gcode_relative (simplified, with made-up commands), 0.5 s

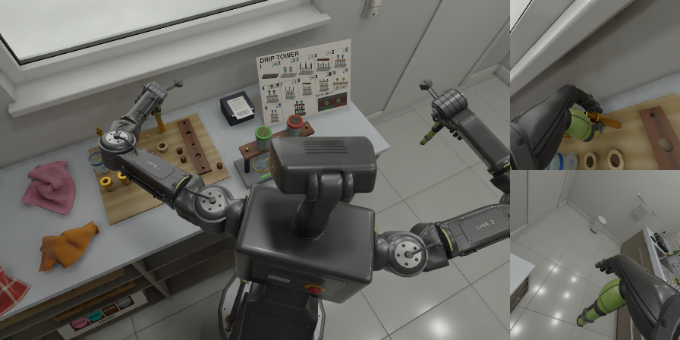R 489 -371 1135, -1 0 -100, 58 -82 -1, 96, tips 15 -12 123, 21 106 124, 4 106 125, -13 107 122, -28 104 102. L 504 629 941, 0 0 -100, -58 -81 0, 14, tips 15 -28 125, 24 -58 125, 6 -57 126, -9 -41 57, -21 -40 52. Base. Camera -262 68 1941, 51 10 -85, 23 -97 3

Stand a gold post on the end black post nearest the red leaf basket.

T1 G91 G1 X-0.3 Y-0.1 Z0.1
T2 G91 G1 X10.3 Y-109.6 Z60.0 A0.3 B0.0 C-5.7 S0.3
T2 M100 (thumb) 0.0 -3.7 -1.4
T2 M100 (index) -0.3 3.0 -1.1
T2 M100 (middle) 0.3 1.8 -0.9
T2 M100 (ring) -0.9 -0.7 -0.4
T2 M100 (little) -0.4 -1.2 -1.7
